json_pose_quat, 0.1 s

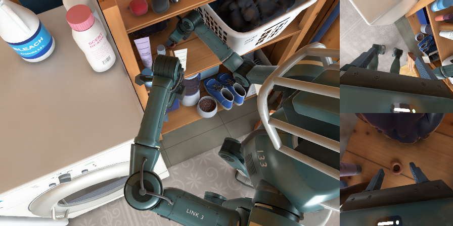R 590 -453 784, 51 -12 -85, -18 -98 2, 70. L 413 -56 1000, 0 0 -100, 0 -100 0, 110. Camera 228 261 1778, 21 -33 -92, -92 -38 -7
{"right": {"position": [0.590, -0.453, 0.784], "rotation": [0.037, 0.958, -0.086, 0.272], "gripper": 0.070}, "left": {"position": [0.413, -0.056, 1.000], "rotation": [0.000, 1.000, 0.000, 0.000], "gripper": 0.110}}

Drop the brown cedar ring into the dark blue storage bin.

{"right": {"position": [0.595, -0.453, 0.770], "rotation": [0.026, 0.961, -0.078, 0.263]}}
